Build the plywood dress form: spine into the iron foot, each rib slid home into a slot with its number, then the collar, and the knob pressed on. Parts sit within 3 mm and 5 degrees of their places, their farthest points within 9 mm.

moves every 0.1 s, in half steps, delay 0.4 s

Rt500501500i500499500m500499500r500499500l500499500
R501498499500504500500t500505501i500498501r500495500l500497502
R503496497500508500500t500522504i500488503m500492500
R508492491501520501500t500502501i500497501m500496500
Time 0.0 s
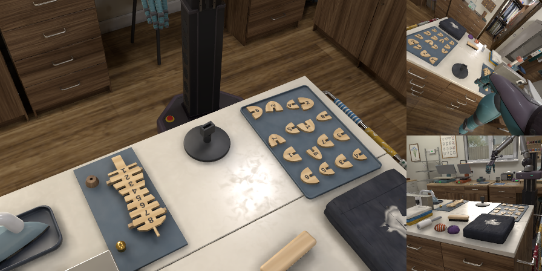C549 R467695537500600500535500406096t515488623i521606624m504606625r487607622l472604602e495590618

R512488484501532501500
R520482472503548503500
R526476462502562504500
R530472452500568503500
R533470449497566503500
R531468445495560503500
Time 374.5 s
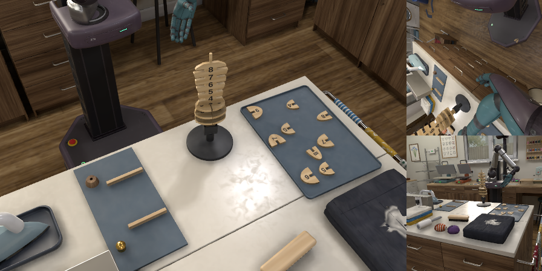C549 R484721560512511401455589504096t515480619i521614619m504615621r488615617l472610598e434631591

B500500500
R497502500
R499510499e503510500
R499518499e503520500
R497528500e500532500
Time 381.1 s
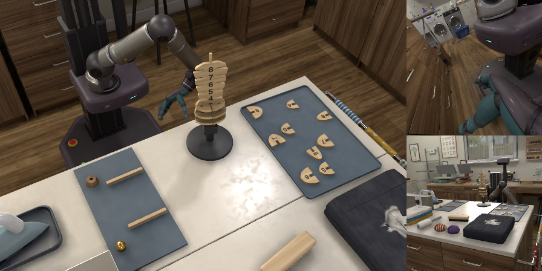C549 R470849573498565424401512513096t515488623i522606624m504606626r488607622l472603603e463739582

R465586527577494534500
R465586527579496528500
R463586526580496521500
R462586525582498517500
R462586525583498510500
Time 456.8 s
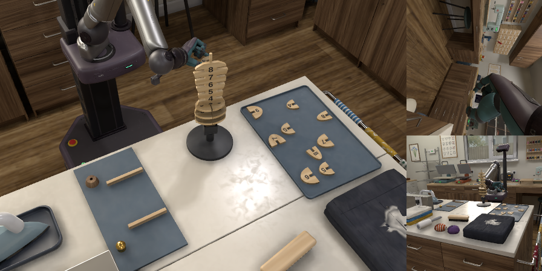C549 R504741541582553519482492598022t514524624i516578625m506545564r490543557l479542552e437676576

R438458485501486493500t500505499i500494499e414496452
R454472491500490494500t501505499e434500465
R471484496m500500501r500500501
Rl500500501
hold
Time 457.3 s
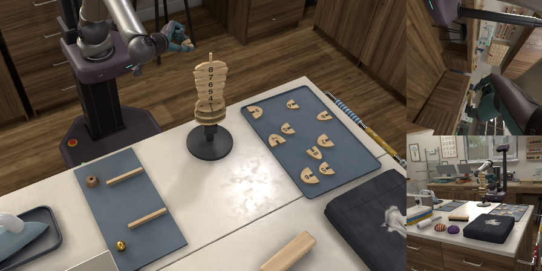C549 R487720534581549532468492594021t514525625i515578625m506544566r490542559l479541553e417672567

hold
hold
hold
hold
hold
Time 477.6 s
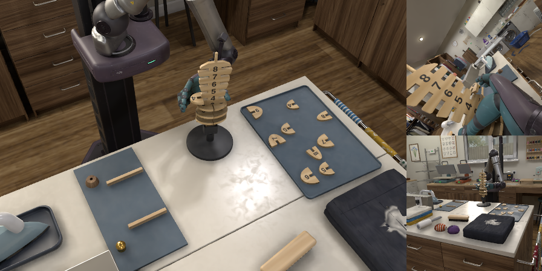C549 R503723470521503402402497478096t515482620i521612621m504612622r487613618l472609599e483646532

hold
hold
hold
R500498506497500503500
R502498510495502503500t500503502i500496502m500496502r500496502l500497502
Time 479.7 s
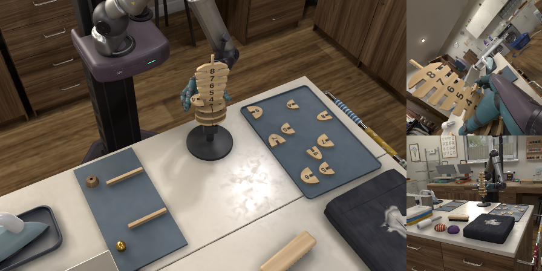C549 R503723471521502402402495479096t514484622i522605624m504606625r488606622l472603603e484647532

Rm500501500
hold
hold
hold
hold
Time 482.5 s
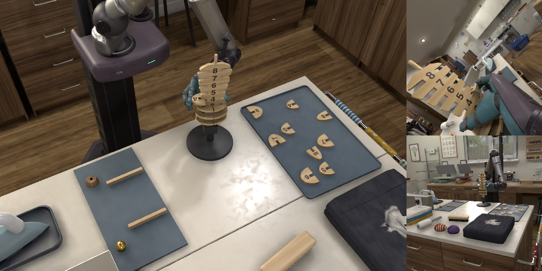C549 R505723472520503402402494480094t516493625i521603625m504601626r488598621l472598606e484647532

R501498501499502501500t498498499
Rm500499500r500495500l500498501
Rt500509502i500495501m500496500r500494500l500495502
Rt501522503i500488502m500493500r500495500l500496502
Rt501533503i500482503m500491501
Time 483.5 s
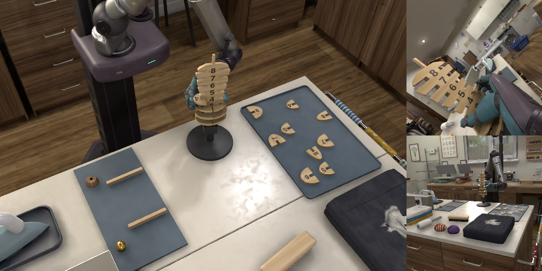C549 R505722472519503402402494481081t516500626i521601625m504592626r488595621l472596607e485648532

Rt498529498i500477501m500496500r500498500l500498501
Rt498525499i500479501r500495500
R496500502t497518500i501489501m500497500
Rt496512500i500495500m500499500r500497501
Rt495508500i500498500m500501500
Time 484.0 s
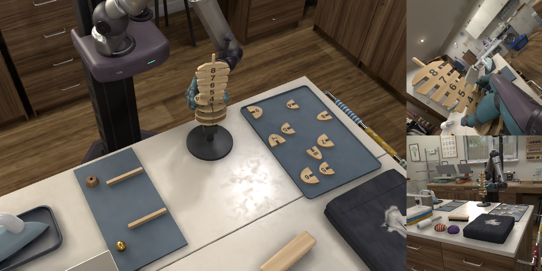C549 R506723472519503402402495481075t516502626i521596626m504589625r488593621l472594608e485647532

Rt495505500i500499500m499500500r501496500
Rt495503500i501500500m500501500r501498500
Rt495502500i501501500
Rm500502500r501497500
hold
Rt500499499i499501500m500503500r500502500l500504498
R500498503497498500500
R503498505r499503500
R503498505497498500500r500501500
R502500504497498500500
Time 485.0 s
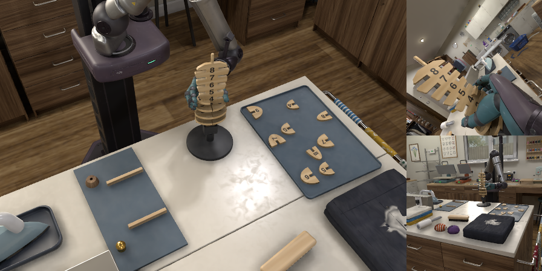C549 R506723472519503402402495481077t515500625i522593626m504592625r488593621l472592608e485648532

Rr500499500
Ri500499499
R499498501
R497498500r500499500l499502499
Rt500492500i500507501m500508500r500507500l499506497
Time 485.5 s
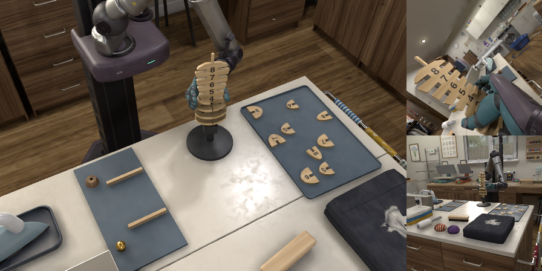C549 R506723472520502402402494480080t515499624i521595626m504594625r488596622l473592608e485648533

Ri500506501r500509500l500508497
Ri500505500r500506500l499509496
Rl499507497
R496498504
R494498513
R492498527
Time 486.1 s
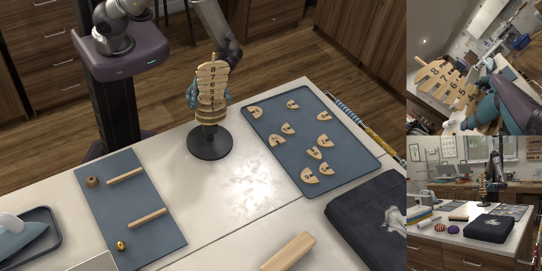C549 R506723472520502402402494480093t515493624i521602626m504600625r487602622l473596607e486648533

R488498546l500501500
R485498559
R485498556e502494528
R487498545e503496530
R492498527
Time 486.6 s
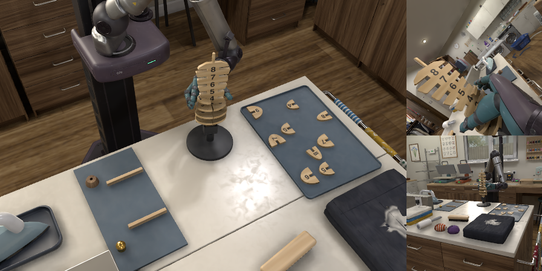C549 R506723474520501402402494480096t515491624i521602625m504602625r487603622l472601604e485648533

hold
hold
hold
R497498503500502503500
hold
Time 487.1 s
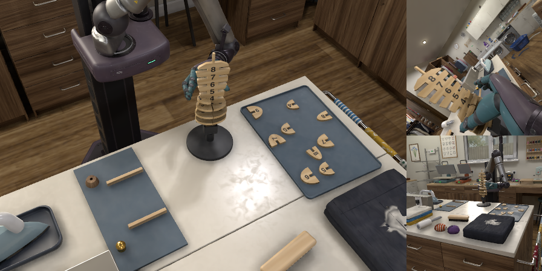C549 R504723483520502402402494480095t515492624i521602625m504602625r487603622l472602604e486647538

R496496504499504507500
R497494506499504510500e507504517
R497494506498504511500
R497494506e507504528
Re505502521
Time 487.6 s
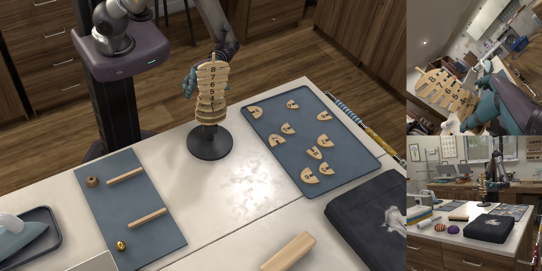C549 R504723484520502402402493480095t515492624i521602625m504602625r487603622l472602604e486647539

R496496502500502503500
hold
R497498500
hold
hold
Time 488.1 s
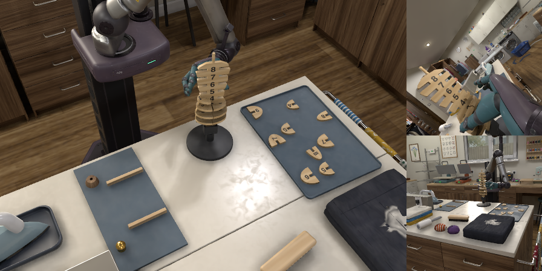C549 R504722485518502402402487482095t515492624i521602625m504602625r487603622l472602604e487648542

Rm500499500
Rt500499500i498501500m500485499r500492501l500498501
Rt500498499i496502499m500458485r500463494l501483505
Rt500497499i495503498m502447461r501444472l505451497
Rm502463455r503451449l507441471
Rm502486468r500476457l504462454
Rr501495476l501488464
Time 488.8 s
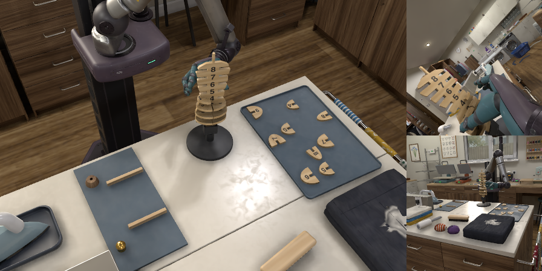C549 R504722485517502401402486483093t515491624i520602625m504597625r487601622l472601604e487648542

Rm500499495r501500495l500500483
Rr501500498
Rm500500499r500500498l500501497
Rr500500498l501500499
Rr500500498l501500499
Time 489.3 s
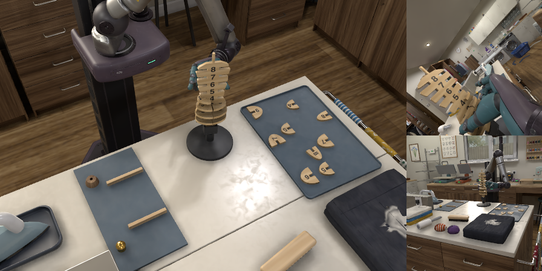C549 R504722485517502401402486483069t515488623i515601625m506544576r489539570l478538566e487648542

hold
R498498496t501509501i500496500r500501499
R499500489i500496500
R500500476
R502500464
R505500456t499500500
R506500452t499501500i499507498
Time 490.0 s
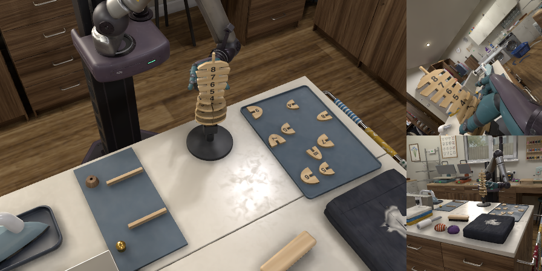C549 R504722485517502401402486483066t515491624i515599626m506544574r490540567l479539560e487648542

R506500452500498500500t500508501i500501499m500500499r500500499l500500499
R505500459t500500501i500504498m501500500l500501500
R501498469t500504500i500501499m500500501
Rt500507500i500501500m500500499r500500499l500500499
R498498493500500500500t500509500i500499500m500500497r500500498
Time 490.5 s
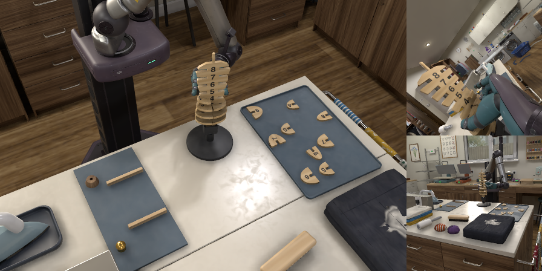C549 R505722478517502401402486483056t515497624i515594627m506544574r490540566l479539560e487648540

R499498499499502501500t499509501i500497501m500500497r500500498l500500498
Rt499509501i500494501m500500497r500501498
Rt499510500i501492501r500501498l500501498
Rt499511500i501490501m500500498r500501498
Rt498512500i501490501
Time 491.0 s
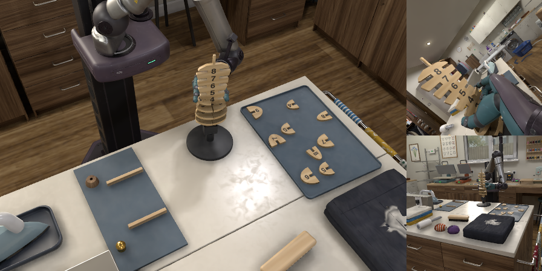C549 R506722472518502402403486482052t516502625i515594627m506544573r490540565l479539558e488649538

Rt498514500i501488501m500500499r500500499
Rt498516500i501487501l501500499
Rt498517499i501486501m500500499r500500499
Rt498519499i501485501l500500499
Rt497520499i501483501
Rt498521499i502481500m500500499r500500499
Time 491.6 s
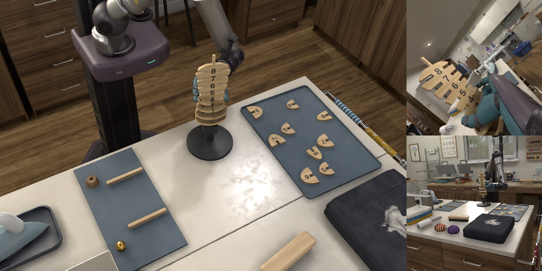C549 R506722472517502401402486483050t516503625i515592627m506544569r490541562l478540556e488649538

Rt498522499i502480500
Rt498524498i502480500l500500499
Rt498526497i501481499m500500499
Rt498527497i501480499r499501499
Rt497527497i501478499
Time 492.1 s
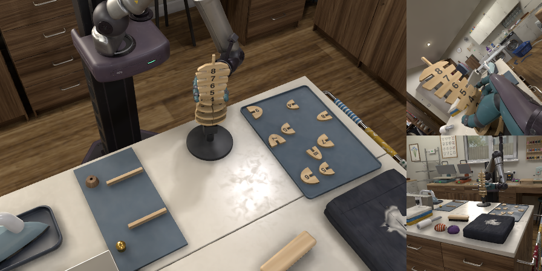C549 R506722472517502401402486483047t516504625i515589627m506544568r490541560l478540555e488649538

R496500502t497528496i502476498m500501498r500501498l501501499
R499500501t497529496i503475498r500501498l501501498
Rm500501498r500501498
Rt496531496i502473498l500500499
Rt496532495i502471497
Rt496533495i502470497
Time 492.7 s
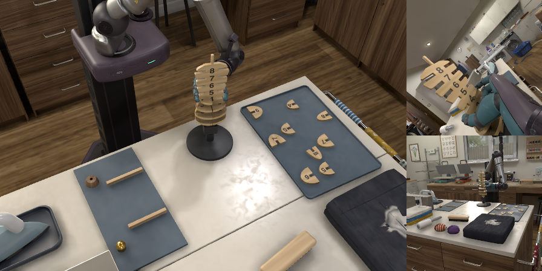C549 R506722472517502401402486483044t517507624i515588627m507544566r490542559l479541553e488649538

Rt496534494i503469496
Rt496535494i503467496
Rt496536493
Rt496537492i503466495
Rt496539492i503464495
hold
Rt496540491i503462493m500500499r500500499
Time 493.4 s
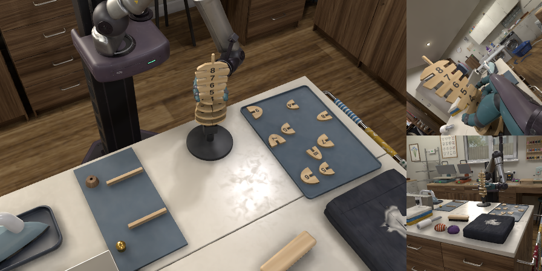C549 R507722473517502401402486483044t517507625i516587627m507545564r490543557l478541552e488649538

Rt496541490i503461493l500501499
Rt497522498i501480499
Rt500499500i500501500m500500501r500500501l500500501
R495500506t500498500i500502500r500500501l500499501
R494500516t499496500i500504501
R492498536t497513500i500496500m500499509r500498508l501498507
R488498562t498529497i501478499m500499507r500498506l501498505
R486496579500496503500t500543491i502463494m500500502r500500501l501500501
R492496584503486508500t501534490i502467493m500500497r500500497
R504496576507474517500t499487502i499507499m500500502r500500502l500500502
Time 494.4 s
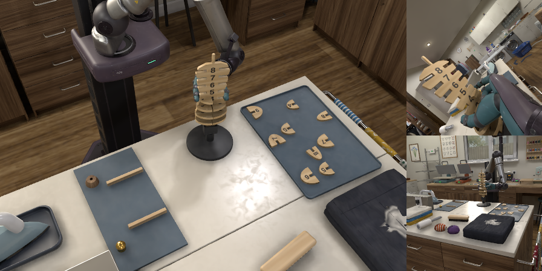C549 R506722473517502401402486483049t518504625i516591627m507545564r490543557l478541552e488650538

R516496569509462526500t498469507i498525503m500500502r500500502l500500503
R529496558509450535500m500501503r500500502
R537496552508440542500m500500503r500500502l500500502
R545496546507436546500i500502500
R549496541504432549500r500500502
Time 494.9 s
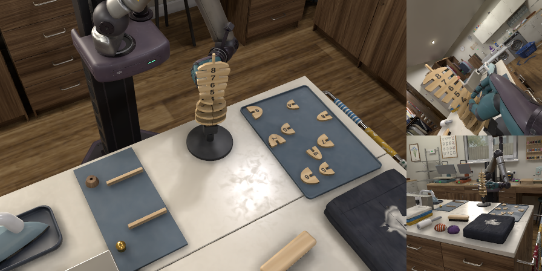C549 R506722487524505403405481475007t516532622i516566624m507544571r490541563l479540557e487647543

R552496538500432548500
R553498537497432548500
R554498538494432548500
R557498538490432550500
R557498538487432547500
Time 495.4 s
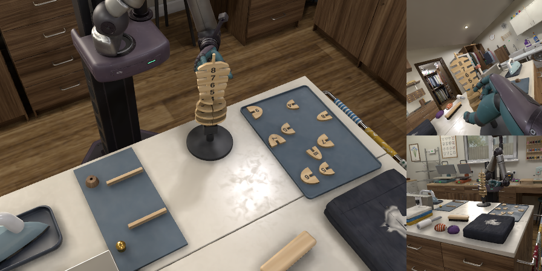C549 R516722497556521420430459441035t515512625i515581626m507544574r490541566l478540560e482642549

R559498539483432546500
R556496539483436543500
R551496535482442538500
R541496532486454530500
R528498523490466520500
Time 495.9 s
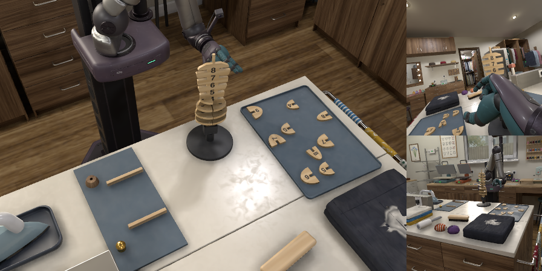C549 R527722504575538445473442423035t515512625i515581626m507544574r490541566l478540560e474636550

R518498516494478513500
hold
hold
hold
hold
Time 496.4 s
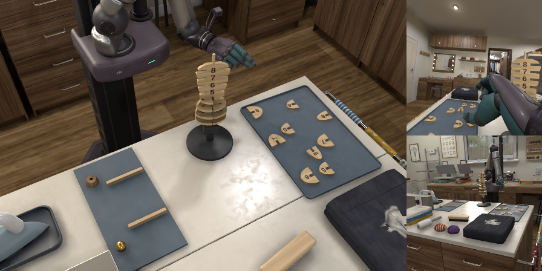C549 R537723512579553470518433428035t515512625i515581626m507544574r490541566l478540560e466632548

hold
hold
hold
R497498497
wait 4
B500502500
B501509500
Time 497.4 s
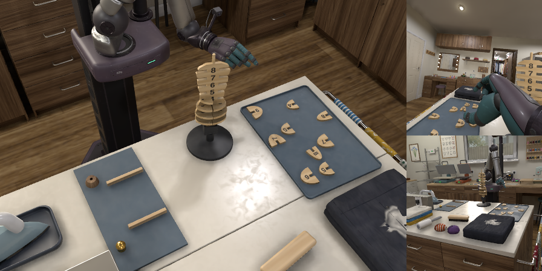C549 R538723513579554472522433429035t515512625i515581626m507544574r490541566l478540560e465631548

B503520500
B505532500
B507542500
B508550500
B509556500
B509561500
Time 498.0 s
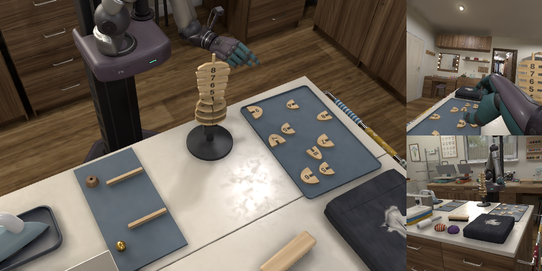C549 R541722514579554472521433429035t515512625i515581626m507544574r490541566l478540560e468631549

B510565500
B510568500
B510568500
B510566500
B510562500
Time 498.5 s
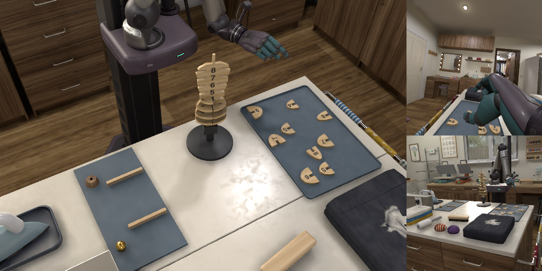C549 R563722522579554472522433429035t515512625i515581626m507544574r490541566l478540560e493631559

B509558500
B508551500
B506543501
B505533501
B503523500
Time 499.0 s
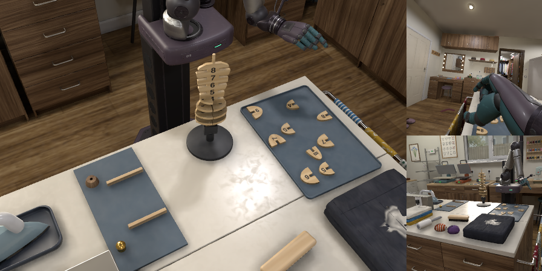C549 R599723537579554472522433429035t515512625i515581626m507544574r490541566l478540560e526631572

B502513499
hold
hold
hold
hold
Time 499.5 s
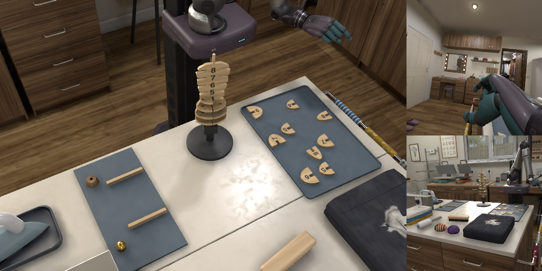C549 R619723545579555472522433429035t515512625i515581626m507544574r490541566l478540560e545631579

hold
hold
hold
hold
R496500499497496503500
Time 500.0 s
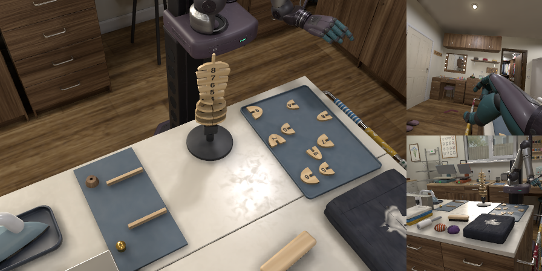C549 R619722545579554472521433429035t515512625i515581626m507544574r490541566l478540560e546631580

R494500497496492507500
R490502493492484515500
R485502489487474523500
R479506484479462532500
R474510482472452537500
R469514480467446540500
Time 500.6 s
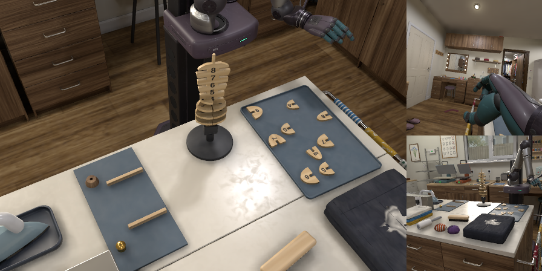C549 R619723545579556473525432431035t515512625i515581626m507544574r490541566l478540560e546631580

R466516478462442539500
R465518476459438536500
R463520475458436532500
R460522475458436529500
R460524475456434525500
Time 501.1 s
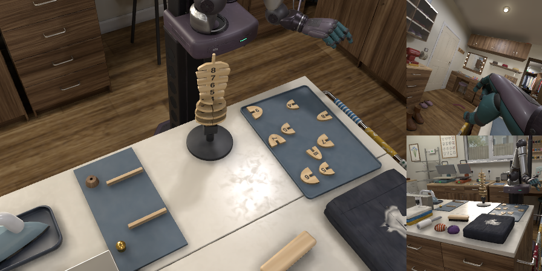C549 R616725542571568484555432452035t515512625i515581626m507544574r490541566l478540560e538627576

R458526475454434521500
R457528473454432518500
R457530473454432512500
R456532471455430508500
R454532470456430504500
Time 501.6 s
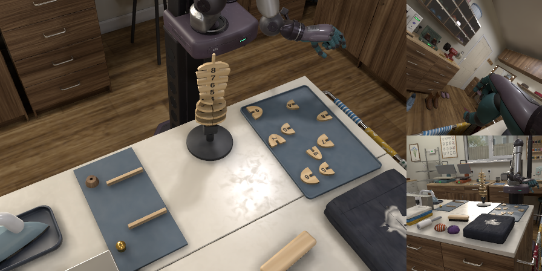C549 R609729537561578490579438499035t515512625i515581626m507544574r490541566l478540560e533627571

R454534470456430501500e544534448
R453534469457430497500
R453536469457428494500
R453538466458428490500
R453540463461428487500
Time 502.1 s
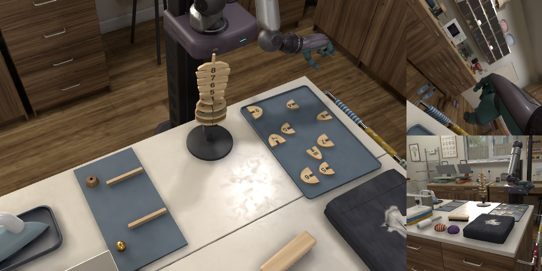C549 R601735532560580493571452551035t515512625i515581626m507544574r490541566l478540560e538630562

R451542462464428484500
R451544462466428481500
R451546459469428478500
R451550459470428476500
R451554456473428473500
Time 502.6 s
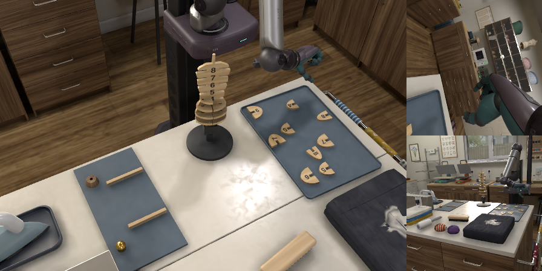C549 R593742526566575500535469588035t515512625i515581626m507544574r490541566l478540560e545638551

R451558456476430473500
R455560460482436473500
R461558465486446477500
R472552475489460482500
R482542484494474489500
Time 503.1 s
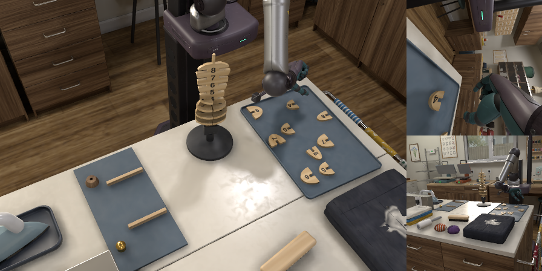C549 R585751518572566519486487598035t515512625i515581626m507544574r490541566l478540560e550648538

R490528493
hold
R497506500499498499500
hold
hold
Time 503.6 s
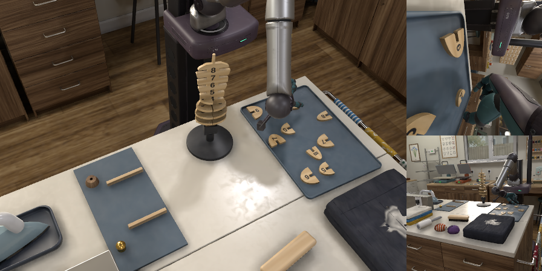C549 R579761513572559536456499590035t515512625i515581626m507544574r490541566l478540560e553660527

hold
R499504501
R499510501
R499520501
R499528501
R499528501
R499524501
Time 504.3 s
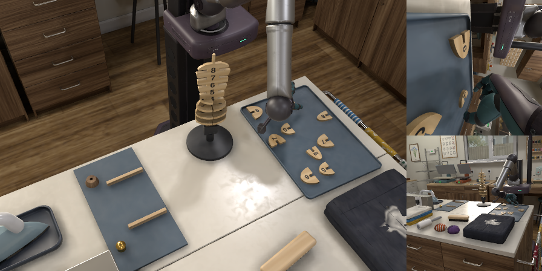C549 R579762513572559537455500589035t515512625i515581626m507544574r490541566l478540560e553662526

R499514501
hold
hold
Rt501505500i500495500
hold
